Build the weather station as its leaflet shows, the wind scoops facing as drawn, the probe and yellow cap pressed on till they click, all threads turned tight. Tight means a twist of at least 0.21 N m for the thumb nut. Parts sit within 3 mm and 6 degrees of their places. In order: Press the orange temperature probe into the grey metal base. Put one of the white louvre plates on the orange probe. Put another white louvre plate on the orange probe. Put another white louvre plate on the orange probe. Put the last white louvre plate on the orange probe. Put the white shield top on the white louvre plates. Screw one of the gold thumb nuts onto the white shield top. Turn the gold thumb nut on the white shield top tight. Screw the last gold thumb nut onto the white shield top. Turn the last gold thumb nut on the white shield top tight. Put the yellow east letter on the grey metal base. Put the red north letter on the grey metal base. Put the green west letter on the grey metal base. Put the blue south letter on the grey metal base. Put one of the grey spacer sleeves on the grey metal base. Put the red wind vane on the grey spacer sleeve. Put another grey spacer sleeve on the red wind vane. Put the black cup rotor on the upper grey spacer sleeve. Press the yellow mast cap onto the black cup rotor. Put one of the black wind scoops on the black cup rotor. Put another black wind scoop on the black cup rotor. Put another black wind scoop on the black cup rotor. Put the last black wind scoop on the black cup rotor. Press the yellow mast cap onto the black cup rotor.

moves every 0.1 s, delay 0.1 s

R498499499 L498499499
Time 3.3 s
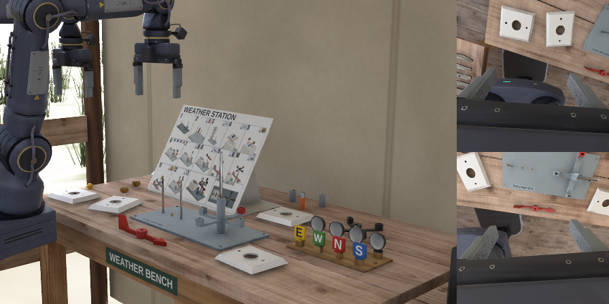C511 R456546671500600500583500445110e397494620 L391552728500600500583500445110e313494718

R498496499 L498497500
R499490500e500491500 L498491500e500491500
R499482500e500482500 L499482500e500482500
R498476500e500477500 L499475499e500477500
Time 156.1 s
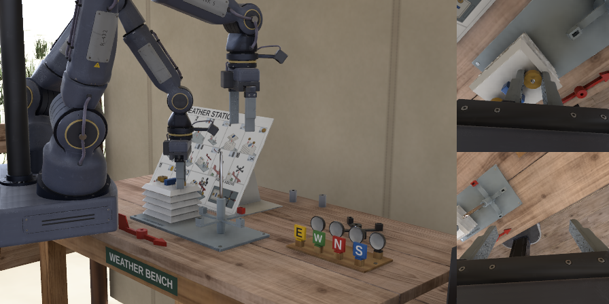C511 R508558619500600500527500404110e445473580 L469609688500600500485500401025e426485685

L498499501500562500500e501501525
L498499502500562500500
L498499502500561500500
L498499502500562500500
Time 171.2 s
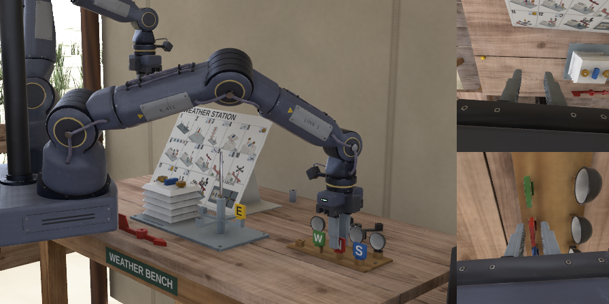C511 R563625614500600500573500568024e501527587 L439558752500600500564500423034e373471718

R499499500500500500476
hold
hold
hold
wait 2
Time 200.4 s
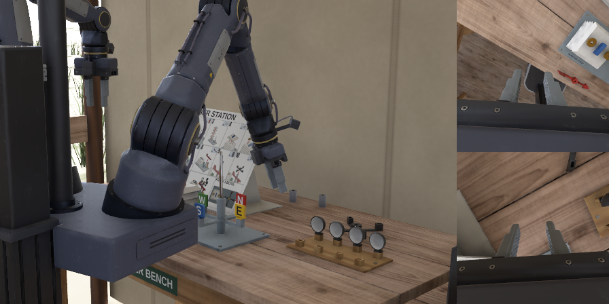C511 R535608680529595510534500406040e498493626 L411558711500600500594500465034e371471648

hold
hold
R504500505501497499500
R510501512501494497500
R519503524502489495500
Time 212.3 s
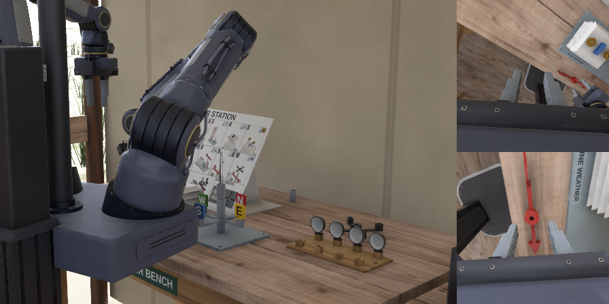C511 R447619655500600500572500569046e502508636 L411558711500600500594500465034e371472648

R499515498
R499523498
R499527498
R500524499
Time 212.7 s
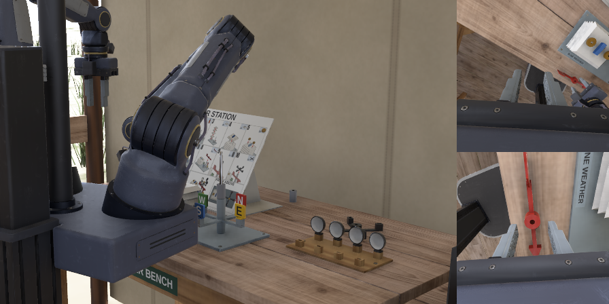C511 R447625655500600500572500569046e500511639 L411558711500600500594500465034e371472648

R500518499
R500509499
hold
hold
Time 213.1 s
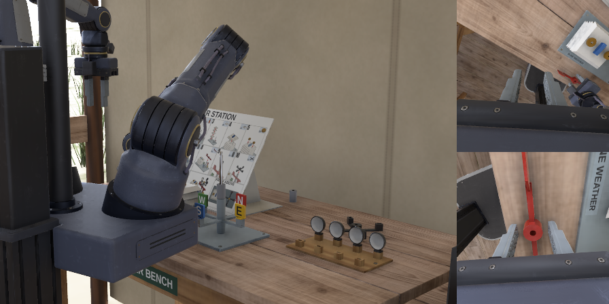C511 R447633655500600499572500569046e498516643 L411558711500600500594500465034e371472648

hold
R500499499500500500460
R500499499500500500460
R500499499501500500460
hold
R500500499500500500466
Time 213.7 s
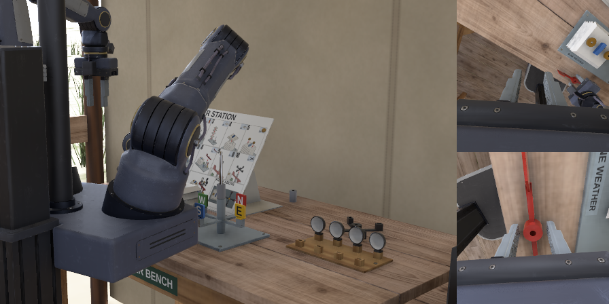C511 R447632655500600500572500569035e498516643 L411558711500600500594500465034e371472648

hold
hold
hold
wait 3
R501492499
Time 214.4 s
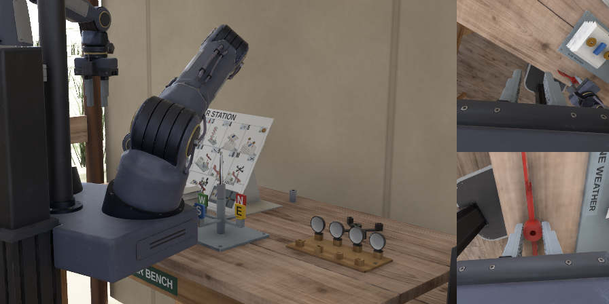C511 R447632655500600500572500569027e498516643 L411558711500600500594500465034e371472648

R502483499
R511470500e519483482
R521461500e529478473
R533454501
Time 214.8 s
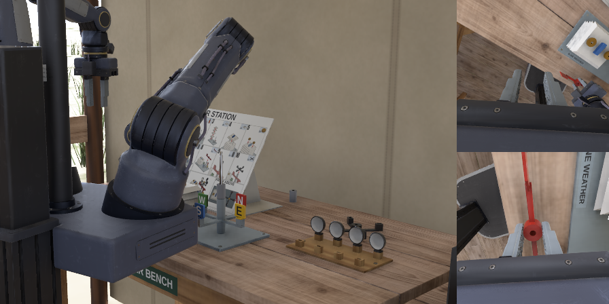C511 R450624655501600500572500569027e501512639 L410558711500600500594500465034e371472648

R539453501
R542454502500501500500
R542454502
R543453502
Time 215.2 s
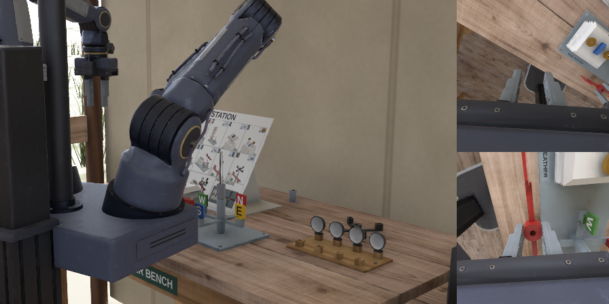C511 R466605656500600500573500568027e515500621 L411558711500600500594500465034e371471648

R543452502e518483453
R543452502499501499500e513486456
R542453502
R540457502
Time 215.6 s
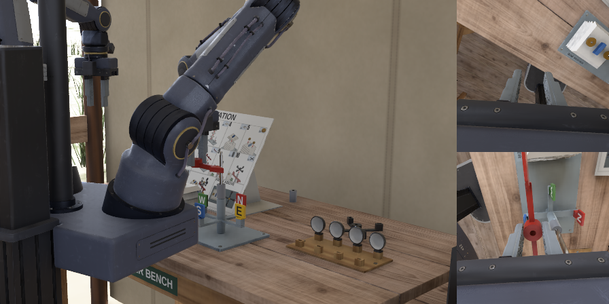C511 R483585657500600500574500568027e522492601 L411558711500600500594500465034e371471648

R536465502
R525486501
R513504500
R503509500
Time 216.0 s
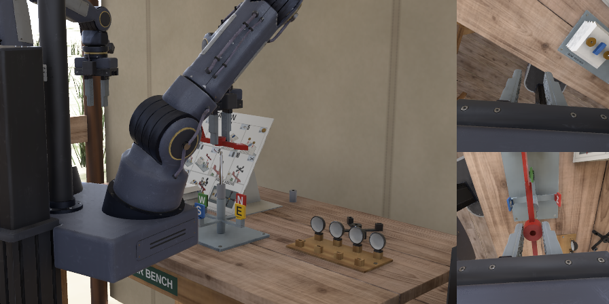C511 R496574658500600499574500568027e523489590 L411558711500600500594500465034e371472648

hold
R499500499
hold
R500500499
R499503499
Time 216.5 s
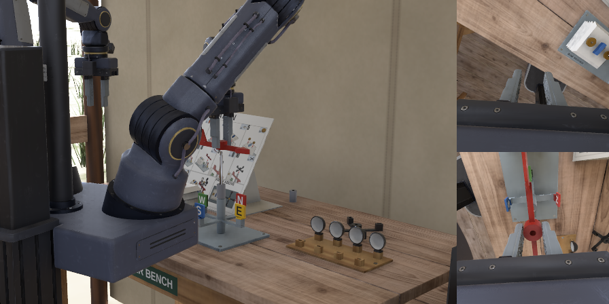C511 R497576658501600499574500568027e524489591 L411558711500600500594500465034e371472648

R499507499
R499513500
R499519500
R499528499
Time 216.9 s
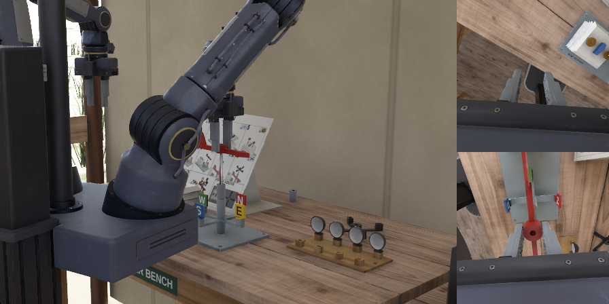C511 R496579659501600499574500568027e524490592 L411558711500600500594500465034e371472648

R499534499
R500534499e510516515
R500531499
R500522499
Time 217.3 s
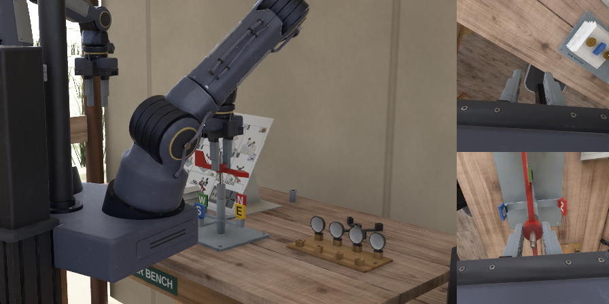C511 R496592659501600499574500568027e527495598 L411558711500600500594500465034e371472648

R499513499
R499505499
hold
hold
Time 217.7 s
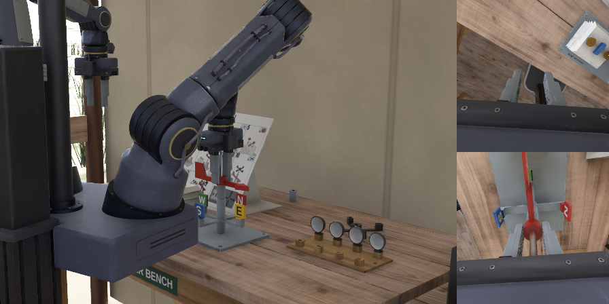C511 R496599659501600500574500568027e529498601 L411558711500600500594500465034e371471648

R500502499500500500513
hold
hold
hold
hold
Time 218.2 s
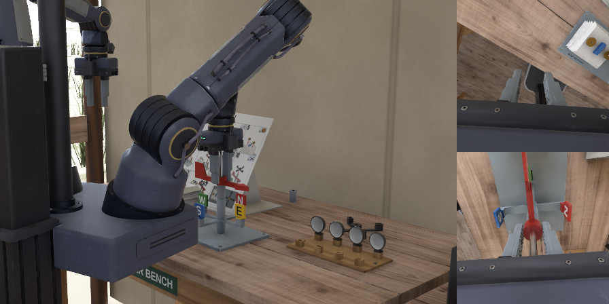C511 R496599659501600499574500568035e529498601 L411558711500600500594500465034e371471648

R499499499
R499497499
R499491499
R500482499
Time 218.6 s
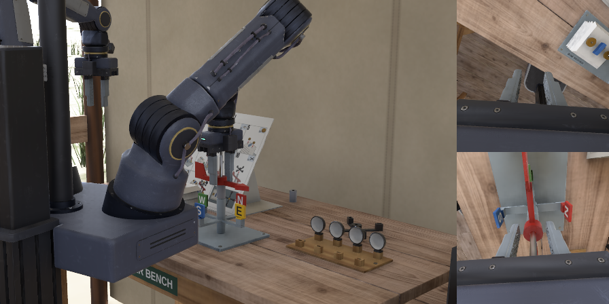C511 R496599659501600499574500568040e529498601 L411558711500600500594500465034e371472648

R500468499
R500456499
R501449499
R505452501501501501500e494487479
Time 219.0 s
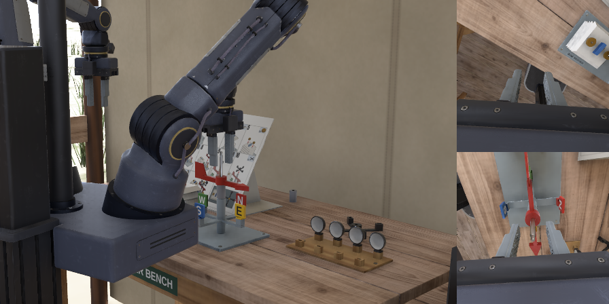C511 R496585659501600500574500568040e526493596 L411558711500600500594500465034e371472648

R523470511505506504500
R543494522509511507500
R555508531512515509500
R554512534513515509500
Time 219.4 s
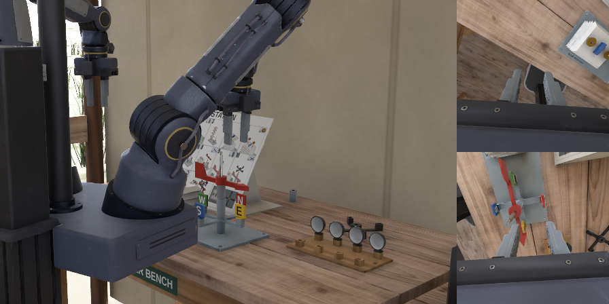C511 R508575665495599508580499560040e527491588 L411558711500600500594500465034e371471648

R552513538514516508500
R549515541515516507500e523529506
R545519545516516506500e522533511
R541522549516516505500e520535516
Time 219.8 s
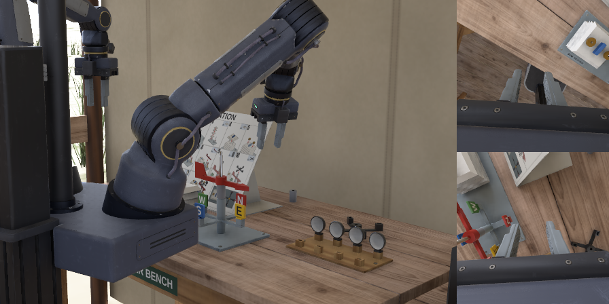C511 R529581681487595529592500540040e535500588 L411558711500600500594500465034e371471648

R535526552516516504500
R529529552515515504500
R521534552514514503500
R515537552513513502500
